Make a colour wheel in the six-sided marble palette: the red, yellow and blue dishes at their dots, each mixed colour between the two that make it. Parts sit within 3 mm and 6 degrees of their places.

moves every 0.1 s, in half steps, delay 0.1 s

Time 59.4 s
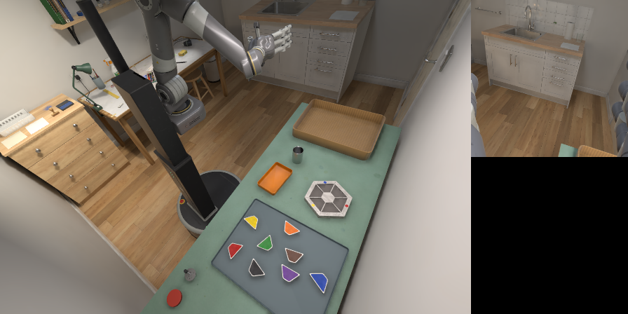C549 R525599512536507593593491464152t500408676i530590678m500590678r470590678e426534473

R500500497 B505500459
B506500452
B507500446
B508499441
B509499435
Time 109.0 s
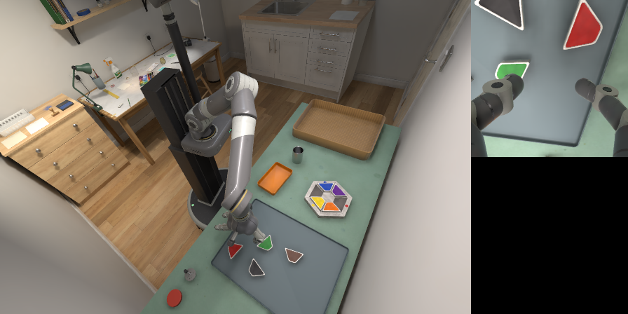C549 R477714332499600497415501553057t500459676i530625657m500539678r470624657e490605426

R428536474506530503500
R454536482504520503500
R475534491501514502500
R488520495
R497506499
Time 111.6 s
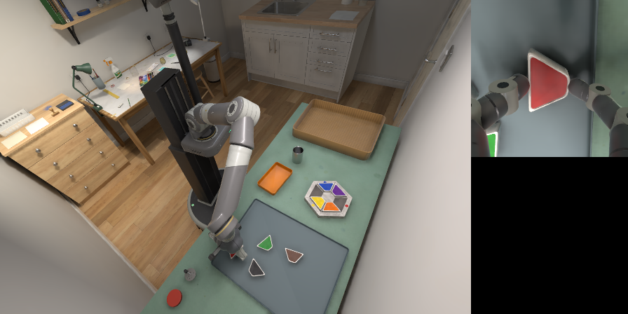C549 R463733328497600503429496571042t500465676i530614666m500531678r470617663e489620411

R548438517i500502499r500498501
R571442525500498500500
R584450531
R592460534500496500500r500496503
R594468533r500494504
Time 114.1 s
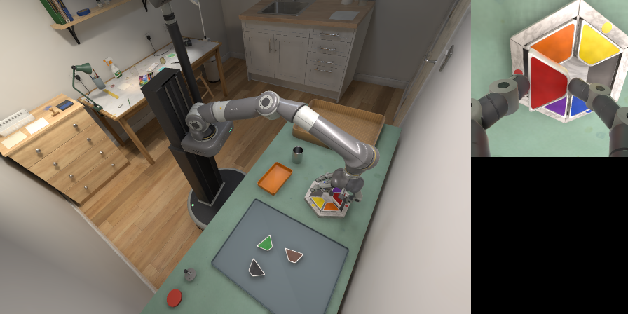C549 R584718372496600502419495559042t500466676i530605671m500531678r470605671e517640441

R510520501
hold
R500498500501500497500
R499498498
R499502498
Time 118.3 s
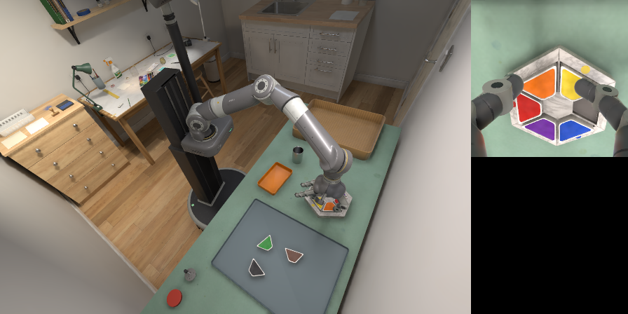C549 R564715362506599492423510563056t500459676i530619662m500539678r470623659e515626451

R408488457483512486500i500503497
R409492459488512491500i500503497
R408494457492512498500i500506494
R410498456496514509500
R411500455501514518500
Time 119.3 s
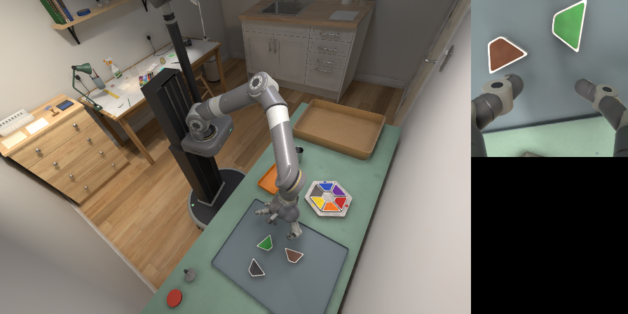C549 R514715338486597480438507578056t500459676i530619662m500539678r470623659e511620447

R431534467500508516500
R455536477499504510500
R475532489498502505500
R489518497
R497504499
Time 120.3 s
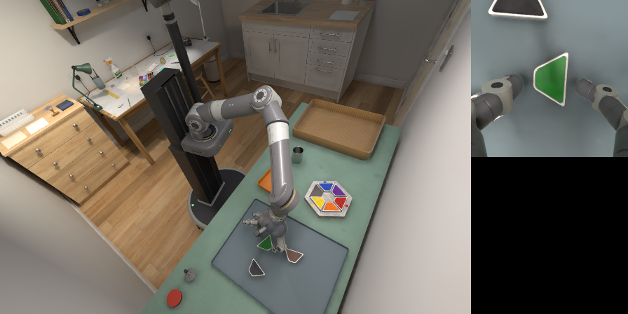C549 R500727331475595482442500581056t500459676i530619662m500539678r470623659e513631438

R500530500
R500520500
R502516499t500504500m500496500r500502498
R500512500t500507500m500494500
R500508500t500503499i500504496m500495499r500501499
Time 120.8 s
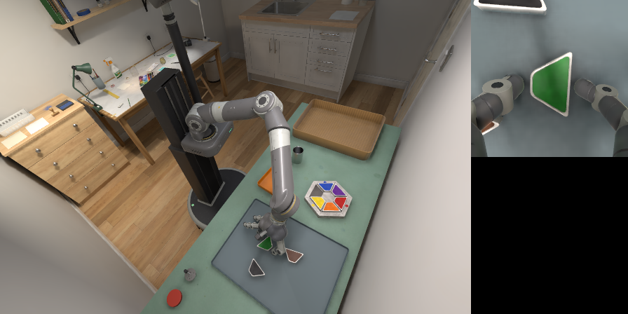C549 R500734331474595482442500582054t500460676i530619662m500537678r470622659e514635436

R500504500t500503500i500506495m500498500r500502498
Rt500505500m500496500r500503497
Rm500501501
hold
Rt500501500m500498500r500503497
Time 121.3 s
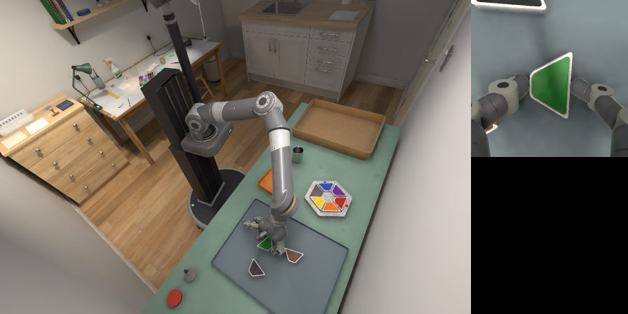C549 R500735331474595482442500582044t500466676i530624658m500534678r470621660e514636436

Rt500503499i500498502m500493498r500501499
R501498502i500494505r500498502
R502482503t500504499i500493506m500493499r500496503
R507462508i500493506r500496503
R523446521500498500500i500494505m500495499r500496503
R541440537500496500500r500495504
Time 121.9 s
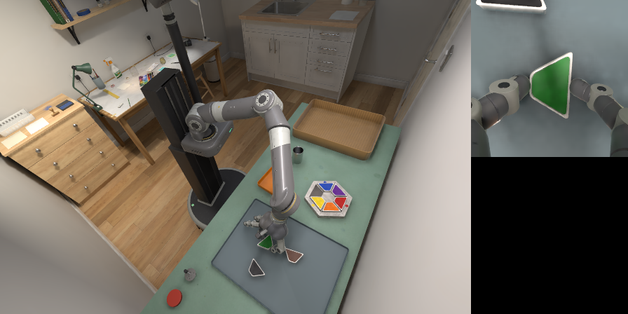C549 R500731332474595482442500582043t500467676i530618663m500532678r470617664e514634438

R558444550500494500500
R569452558500492500500
R575464566501490502500r500500499
R578474567501490502500
R579480568500490500500
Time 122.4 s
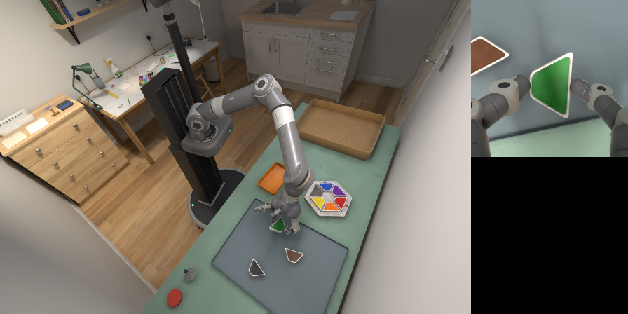C549 R517717346476595480437500577043t500467676i530614666m500533678r470612668e515626454

R579484568500486500500r500495503
R580490570502486499500r500493505
R579496568503486501500
R579500568501486502500
R580504570500488500500
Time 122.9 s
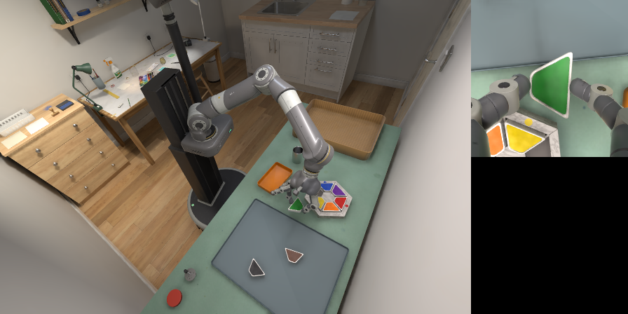C549 R539713365478595477427500569043t500467676i530614666m500533678r470607670e517625469

R580508570502488499500
R576514567502490499500
R571524561500492500500
R562530555500492500500
R543534536
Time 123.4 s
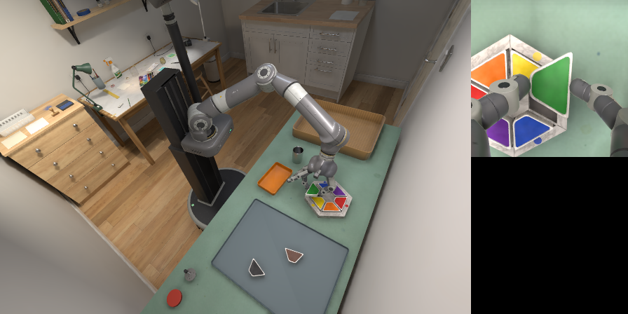C549 R560716384480595475421500561043t500467676i530614666m500533678r470606671e518630480

R524532519
R508520507501498497500
hold
hold
hold
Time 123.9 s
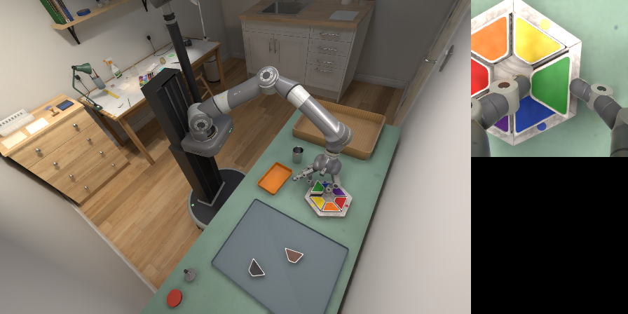C549 R567723389482595474419500559043t500467676i530614666m500533678r470606671e520634482

R499512498
R499524498
R499526498
R500518500
R498514501
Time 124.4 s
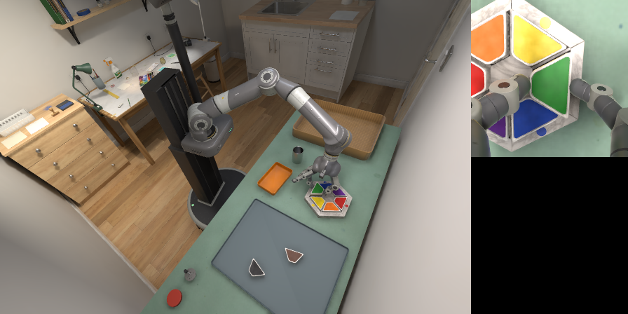C549 R567727389482595475419500559043t500467676i530614666m500533678r470606671e520636482

R500512500
R500510500
R500506500
hold
hold
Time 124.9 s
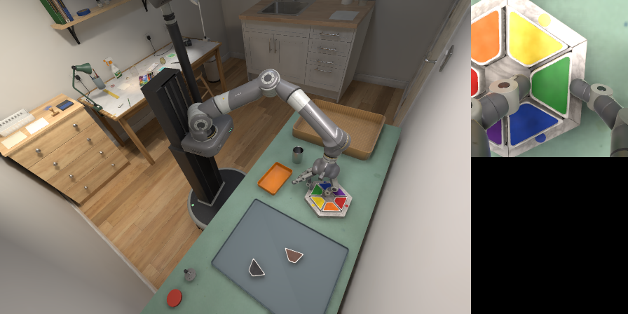C549 R567730389482595475419500559043t500467676i530614666m500533678r470606671e521637482

hold
Rt500502500m500497500
Rt500501500m500499500
Rt500498500m500502500
R500500500t500497500m500503500
Rt500496500m500504500
Rt500496500i500501499m500503500r500501499
Ri500506496m500501500r500510493
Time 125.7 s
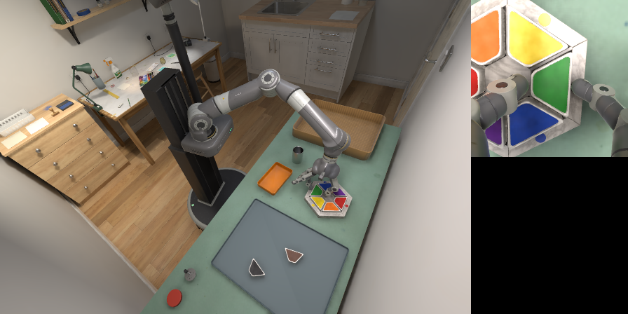C549 R567730389482595474419500559049t500464676i530614666m500536678r470606671e521637482

Rt500498500i500506495r500514490
Rr500515489
Ri500507494r500510492
Ri500506495r500506495
hold
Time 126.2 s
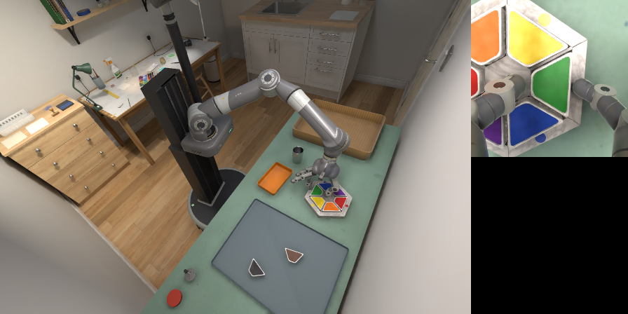C549 R567730389482595475419500559052t500461676i530621660m500537678r470622659e521637482

Rr500502498
R500490500t500497500m500502500
R500474500r500501499
R497458499503500496500
R496444497503500489500
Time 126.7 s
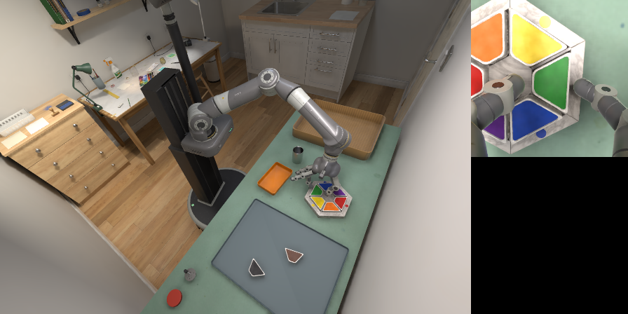C549 R567726389482595475419501559055t500460676i530625657m500538678r470624657e521636482

R494440497504498479500t500492500m500508500
R491446496506496474500t500491500m500510500
R489450492506496469500
R488450491508498468500t500495500
R484444488506498469500
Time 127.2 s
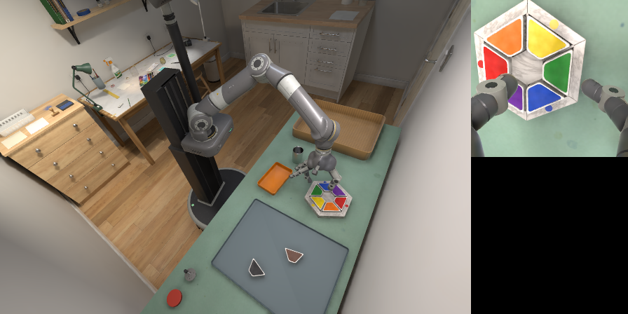C549 R565711388505598479420517557072t500452676i530624657m500547678r470625657e513618483

R479438482504496470500
R479444482503496476500
R482454485503498485500
R491472491502500492500
hold
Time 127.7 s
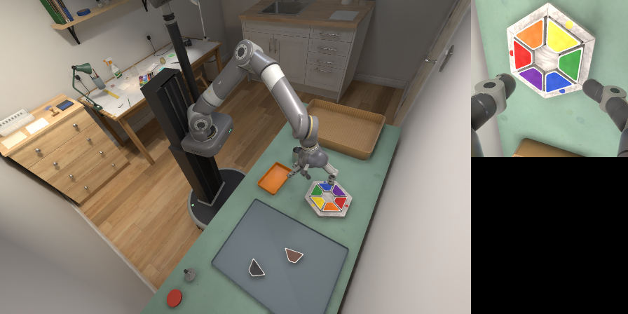C549 R561697384527595483424532556074t500450676i530624657m500548678r470625657e500600479

R500498500
R500500500500500500500
R500500500
hold
hold
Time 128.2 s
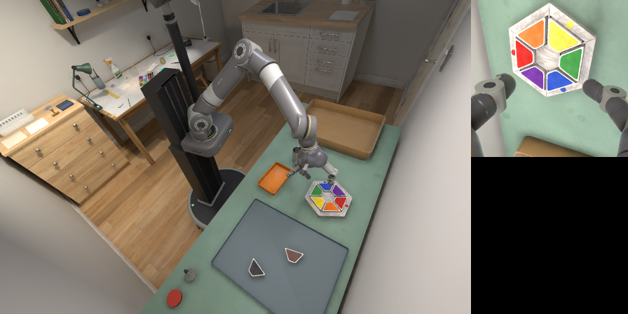C549 R561696384528595483424532556074t500450676i530624657m500548678r470625657e498599478

hold
hold
hold
hold
hold
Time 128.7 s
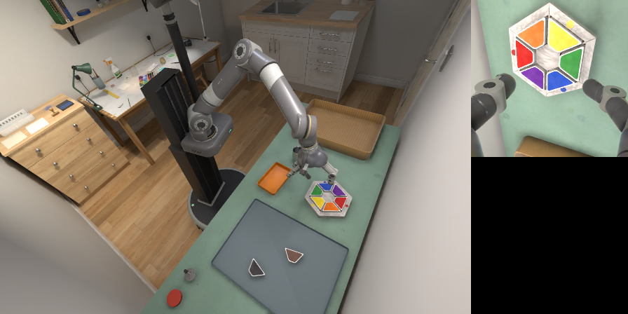C549 R561696384528595483424532556074t500450676i530624657m500548678r470625657e498599478

done
